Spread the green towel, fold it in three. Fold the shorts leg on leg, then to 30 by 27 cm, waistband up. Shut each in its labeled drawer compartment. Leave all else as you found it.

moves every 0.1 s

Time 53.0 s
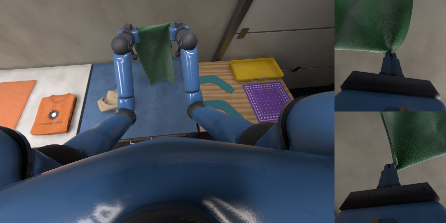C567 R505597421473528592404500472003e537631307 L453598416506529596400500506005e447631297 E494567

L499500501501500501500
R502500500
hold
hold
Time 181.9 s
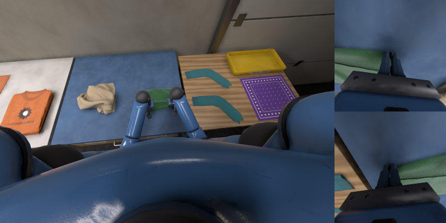C567 R511689339499599511401500488008e547649263 L465689333498599511401500488009e446649251 E494567

L500500500500500500495
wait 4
R500499500 L500499500
R500495500e500494500 L500495500e500494500
R500488500e500488500 L500488500e500488500
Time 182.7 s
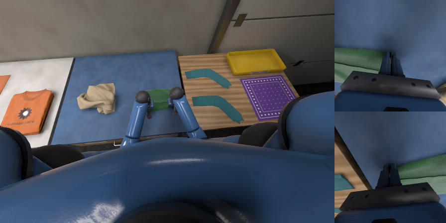C567 R511689339499599511401500488007e547649263 L465689333498599511401500488008e446649251 E494567

R500482500e500483500 L500482499e500483500
R500478500e500481501 L500478499e500481501
R500475500e499480501 L500475500e500480502
R500477500e500480501 L500477500e500480501
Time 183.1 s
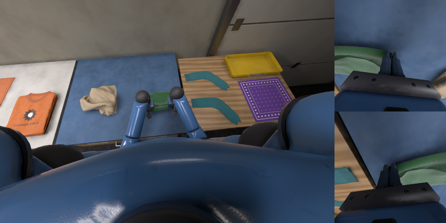C567 R511688339499599511401500488007e547649264 L465688333498599511401500488008e446649251 E494567

R500480500e500480500 L500481500e500480500
R500481500e500480500 L500481499e500480500
R500480500e500480500 L500480499e500480500
R501479500e500480500 L500480500e500480500
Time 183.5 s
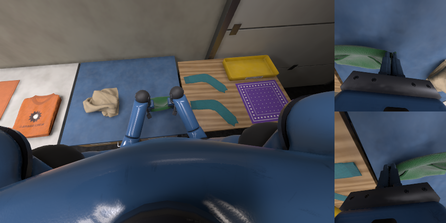C567 R511688339499599511401500488007e547649264 L465688333498599511401500488008e446649251 E494567

R501479500e500480500 L500480500e500480501
R500480499e500480500 L499480500e500480500
R500481500e500480500 L499480500e500480500
R500482500e500480500 L500481500e500480500
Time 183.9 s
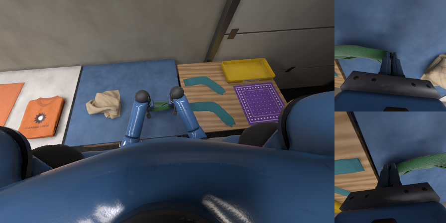C567 R511687339499599511401500488007e547648264 L464688333498599511401500488008e446648251 E494567

R500480500e500480500 L500480500e500480500
R500479500e500480500 L500479499e500480500
R500480500e500480500 L500480499e500480500
R500483499e500480499 L500483500e500480500
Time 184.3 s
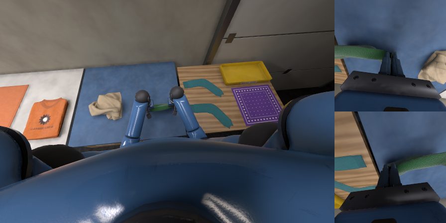C567 R511688339499599511401500488007e547648264 L465688333498599511401500488008e446648251 E494567

R500487499e501481499 L500487500e500480499
R500493500e500488499 L500493500e500488499
hold
hold
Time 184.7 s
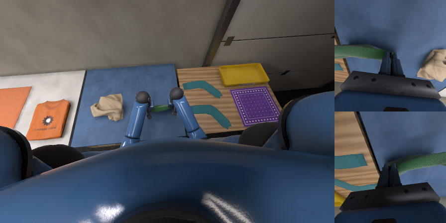C567 R511690339499599511401500488007e547649263 L465690333498599511401499488008e446649251 E494567

hold
hold
hold
hold
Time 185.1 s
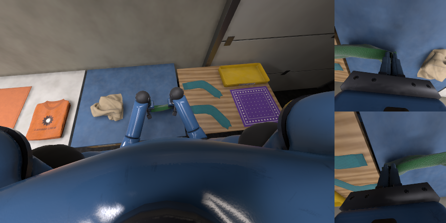C567 R511690339499599511401500488007e547649263 L465690333498599511401500488008e446649251 E494567

hold
R500494505501501500500 L500494505501500500500
R499489510502501500500 L499489511502500500500
R498484516504500500500 L498484517503500500500
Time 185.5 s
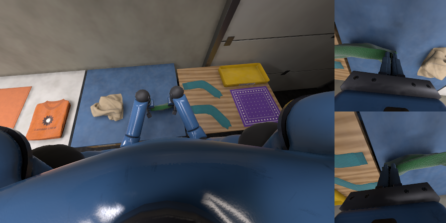C567 R511688341499599512401500489007e546649265 L465688335498599512401500488008e447649253 E494567

R498479521505500500500 L497480521505500500500
R498478523505500501500 L497478524506500501500
R497478523505500501500 L497478524505500501500
R497479523505500500500 L498479524505501501500
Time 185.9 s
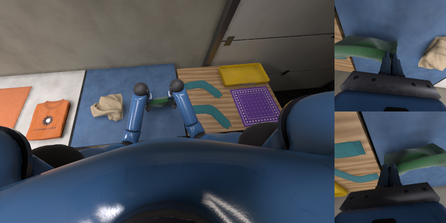C567 R509678351498598520401500488007e543648272 L463678345498598520401500488008e448648260 E494567

R498479523506500500500 L498479524506501501500
R498480524506500501500 L497480524506500500500
R497480524505501501500 L497480525505500500500
R497480524505501500500 L497481525505500501500
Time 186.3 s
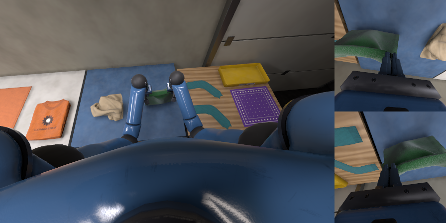C567 R508669362497596528401500489007e540645279 L462669356497596528401500489008e449646269 E494567

R497481525505500500500 L497481525505500501500
R497482525 L498482525504500500500
R498482524 L498482525
R498483524 L497483525499500500500
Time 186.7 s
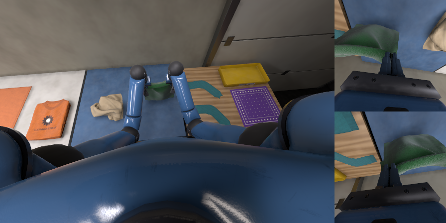C567 R507661373497595532401500489007e537642289 L461661368496594533401500488008e450642278 E494567

R497483524498500500500 L497483524497500500500
R497484525496500500500 L498483524496500500500
R497484525496500500500 L497484525496500499500
R498484525497500499500 L497484525497500499500
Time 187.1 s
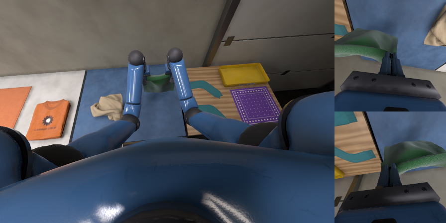C567 R505654384497596527401500488007e533634302 L459654379497596527401500488008e451634292 E494567

R498484525497500499500 L497484525497500500500
R497484525497501500500 L497485525497500500500
R497485525497501500500 L497485526497500499500
R497486526496500500500 L497485526497500499500
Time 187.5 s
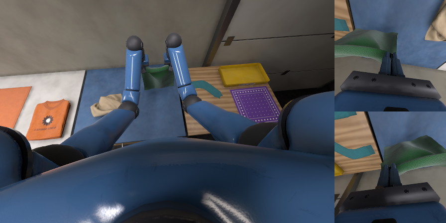C567 R504647396498598522401500489007e530624314 L458647390498598522401501488008e451624306 E494567

R497487526496500500500 L497487525497500500500
R498489521 L498490521497500500500
R499492514499500500500 L499492515
R500495507 L500495507
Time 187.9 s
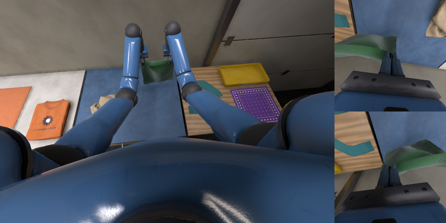C567 R503643404498598518401500489007e528613323 L457643399498598517401500488008e451613315 E494567

R500497501 L500497500500501500500
hold
hold
hold
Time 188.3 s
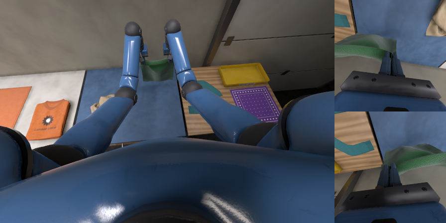C567 R503642406498598518401500489007e528613324 L457642400498598517401500489008e451613316 E494567

hold
hold
hold
hold
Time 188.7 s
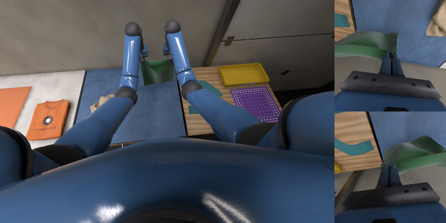C567 R503643406498598517401500489007e528613324 L457643400498598517401500489008e451613315 E494567

hold
hold
hold
hold
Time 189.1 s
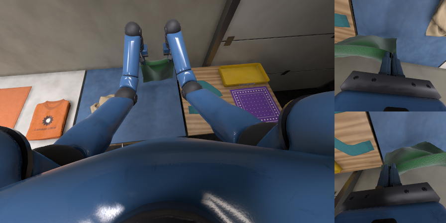C567 R503642406498598518401500489007e528613324 L457642400498598517401500489008e451613315 E494567

hold
hold
hold
hold
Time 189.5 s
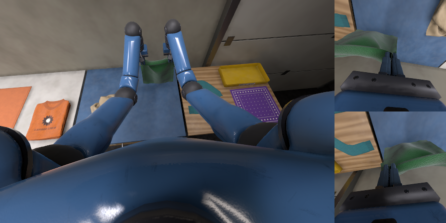C567 R503643406498598517401500489007e528613324 L457643400498598517401500489008e451613315 E494567

hold
hold
hold
hold
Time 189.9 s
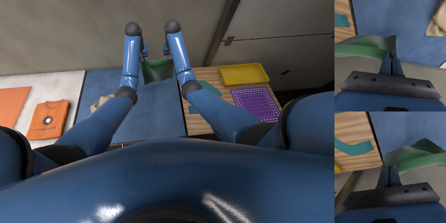C567 R503642406498598518401500489007e528613324 L457643400498598517401500489008e451613315 E494567

hold
hold
hold
hold
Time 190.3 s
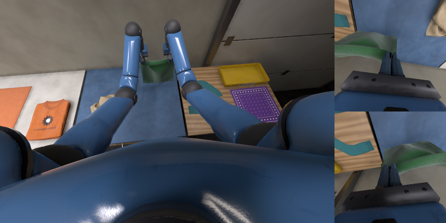C567 R503642406498598518401500489007e528613324 L457643400498598517401500489008e451613315 E494567

hold
R500507501 L500507502
R500515503501500500500 L500515503501499500500
R500523503503500500500 L500523502503499501500
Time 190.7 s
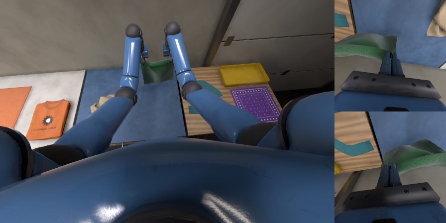C567 R503646406498598518401500489007e528613324 L457646401498598518401500488008e451613315 E494567

R500527501 L500528500503500501500
R500528495502500500500 L500528495
R501526490 L501526491501500500500
R502526485 L502525486502500500500
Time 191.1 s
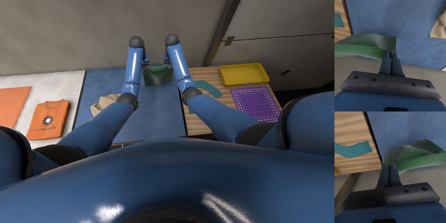C567 R503658405498598521401500489007e530620318 L457658399498598520401500488008e451619310 E494567

R502525482501500500500 L502524481
R502523479502500500500 L502523478
R503523476 L503523476501500500500
R504523473 L503523473
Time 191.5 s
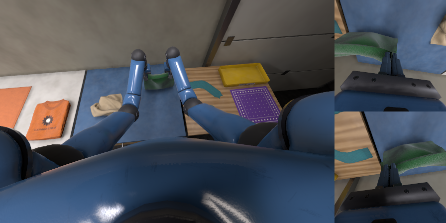C567 R504669396498597523401500488007e532629309 L458669390498597522401500488008e451629299 E494567

R504522471501500500500 L503523471
R503522470 L503522471501500500500
R503523470 L503522470
R503522470501500500500 L503522469
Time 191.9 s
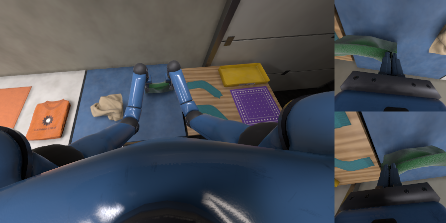C567 R506680383498597524401500488007e536638296 L459680377497597524401500488008e450638286 E494567

R503522470 L504522470501500501500
R504522472 L503522472
R504522473 L503522473
R503523474 L503523474
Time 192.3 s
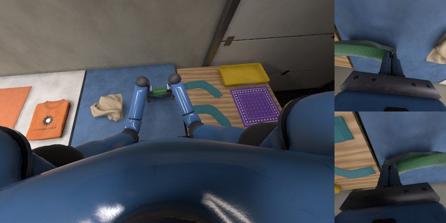C567 R508690370497597525401500488007e540644283 L461690365497597525401500488008e449644272 E494567

R502523475499500500500 L503523475499500500500
R503523476 L502523476498500499500
R503523476498500500500 L502523476498500499500
R503523475497500500500 L503523475498500500500
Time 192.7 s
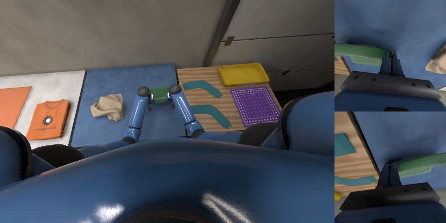C567 R509700359497597523401500488007e543647273 L462700354497597523401500488008e448647262 E494567

R503523475 L503522475498500500500
R503522475498500499500 L503522475498500500500
R503522475498500499500 L503522475498500500500
R503522475498500500500 L503523475498500500500
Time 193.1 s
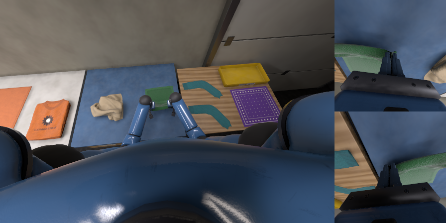C567 R510709349498598520401501488007e546649265 L463709344497598520401500488008e447649253 E494567

R503522475498500500500 L503522474497500499500
R503522475498500500500 L502522474
R503522475498501500500 L503522475498500500500
R503522474497501500500 L503522475498500500500
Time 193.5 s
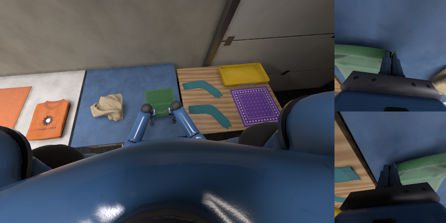C567 R512719338498599517401500488007e550649257 L465719332498599517401500488008e445649246 E494567

R503521474 L502521475498500500500
R502516480499500500500 L502516480498501499500
R501512486 L502511485
R501506493499500500500 L501506493499500500500
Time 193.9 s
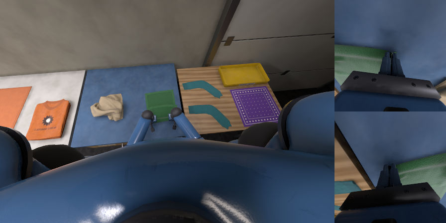C567 R512728328499599514401500488007e553649253 L466728322499599514401500488008e443649241 E494567

L500502498
hold
hold
hold
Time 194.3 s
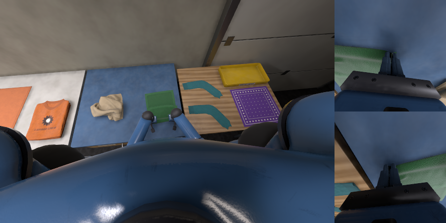C567 R513729327498599514401500488007e553649252 L466729322498599513401500488008e443649240 E494567

R500500500500500500533 L500500500500500500533
hold
hold
L500499500
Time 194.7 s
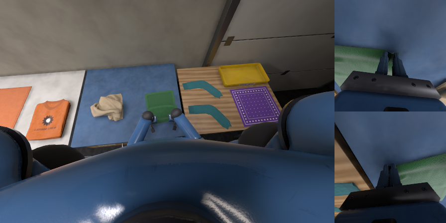C567 R513729327498599514401500488014e553649253 L466729322498599513401500488024e443649241 E494567

hold
hold
R500499499 L499500499
R503499496 L497500496
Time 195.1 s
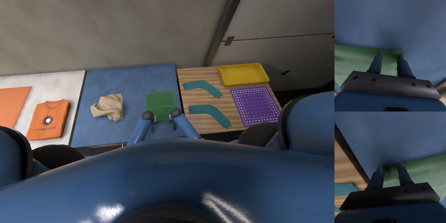C567 R513729327498599514401500488040e553649253 L466729322498599513401500488041e443649240 E494567

R507499493 L494499492
R510497492 L491497489
R512495491 L489495488
R512495494 L489494491501500500500
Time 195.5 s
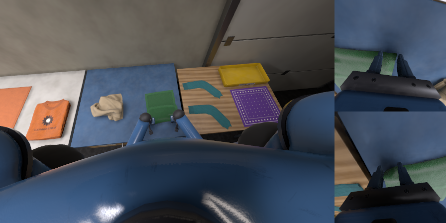C567 R516728324498599514401500488040e555649248 L463728318499599513401500488041e442649235 E494567

R510493499501500500500 L489493496
R508491501 L490491500501500501500
R508490502 L490489501
R508487503501500500500 L491487501501500500500
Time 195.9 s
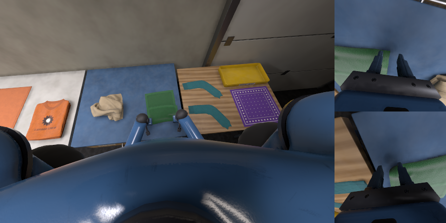C567 R521724324498599514401500488040e556649245 L458723316498599515401500488041e442649231 E494567

R507485504 L492485502
R507483505 L492483503501500500500
R506481507501500499500 L492482504
R504479509 L493480507501500501500
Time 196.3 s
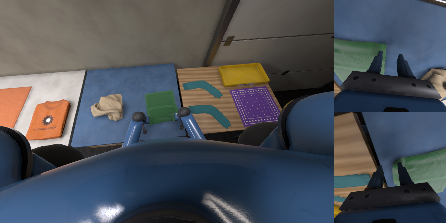C567 R524717326498599516401500488040e556649244 L454717317499599516401500488041e442649230 E494567

R503479510501500500500 L494478510
R502482509 L495482509
R501487507 L497487507
R500493504 L499493504
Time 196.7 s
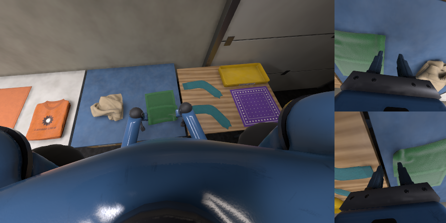C567 R525708330498599517401500488040e555649246 L452708321498599517401500488041e443649232 E494567

R500497501
L500499500501500500500
R500500500
hold
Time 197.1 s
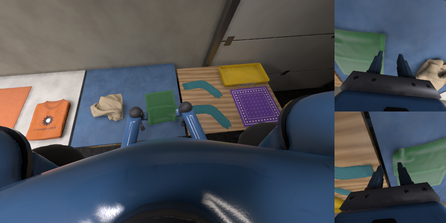C567 R525708330498599517401500488040e555649246 L452708322498598517401500488041e443649232 E494567

R500499501501500500494 L500500501500499500494
R498496506501503502500 L500496505501497498500
R497492512501507505500 L500492511502494496500
R495487520502511507500 L499487519503489494500
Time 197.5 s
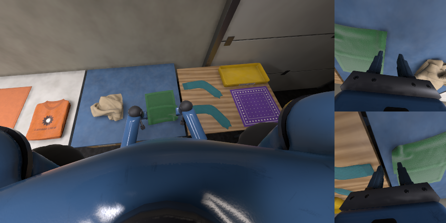C567 R524706333496598518400497493034e554649247 L452706324500598519401503483040e443649234 E494567

R494483525503513508500 L498483524504486492500
R494482527503514509500 L498482525504485492500
R494482526502515509500 L498483525504485492500
R494483525502515509500 L499484524505485491500
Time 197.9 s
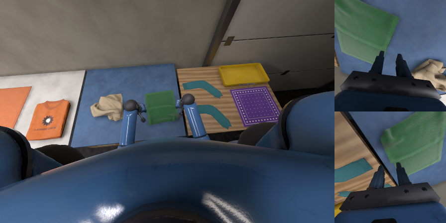C567 R521698344487596524402484515034e552649254 L451698335507596526409516462035e444649240 E494567

R494484525503515509500 L499484524505485491500
R494486524503515510500 L498485523505485492500
R495487523503515510500 L498487522505486492500
R496489522503515509500 L498490521504486492500
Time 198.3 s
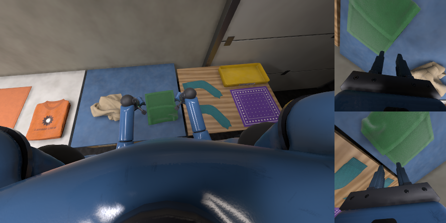C567 R519692355480593531412469536034e550649260 L450692345512593535423531445035e444649246 E494567

R496491522503515509500 L499491521504485492500
R496494520502514509500 L499494519504485492500
R497496519501514509500 L498496518503486491500
R497498517497513509500 L499498516499487490500
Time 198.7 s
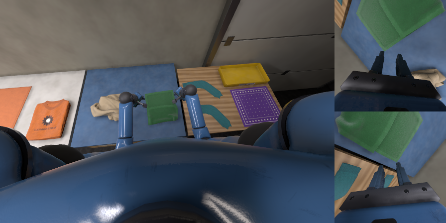C567 R517689365475589539428456553034e549649265 L449689354516589543442543431035e444649250 E494567

R497499516494512510500 L499500514496487489500
R497500516492512510500 L499500515495488488500
R497500516492512510500 L499500515494488488500
R498500515492512510500 L500500514494488489500
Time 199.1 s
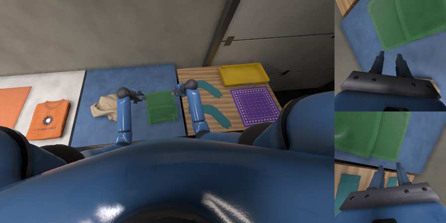C567 R516689372468588534446453570034e548647274 L449689361523589540465546418035e443648258 E494567

R497499514492512510500 L500500513494488489500
R497499514492512510500 L500499513494488488500
R497499514492512511500 L500499513495488488500
R497500514492512511500 L499499513495488489500
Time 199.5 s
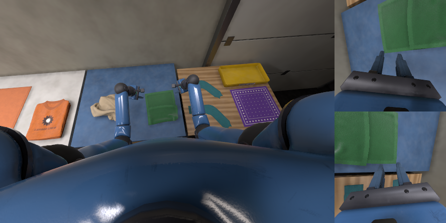C567 R514689378460587530469457584034e548645282 L449689367532587537489543410035e441646266 E494567

R498500514492512510500 L499500513494488489500
R498500513492512510500 L500500513494488488500
R497499513492511510500 L500500512495489488500
R497499512492511510500 L500499511495488489500
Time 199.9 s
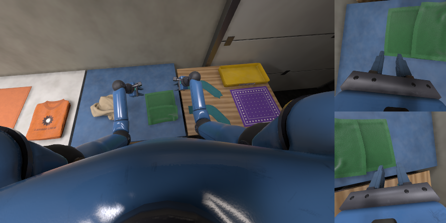C567 R513689384453584527489464593034e548643289 L449689372540584537511535407035e439644273 E494567

R498500512492512510500 L500500511494488489500
R498500511492512510500 L500500511494488488500
R498500511492512510500 L499500511495488488500
R498500511492512510500 L499501509495488489500
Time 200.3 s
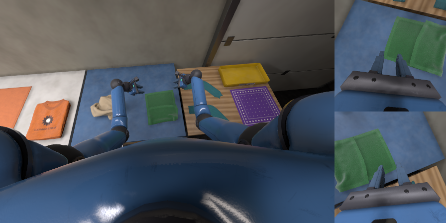C567 R512689390444579526513478597034e549640295 L448690378549579538536521409035e437642277 E494567

R498501510492512510500 L500501509494488489500
R499501509492512510500 L500500509494488488500
R499501508493512510500 L500501508495489489500
R499501506494509508500 L500501506496491492500
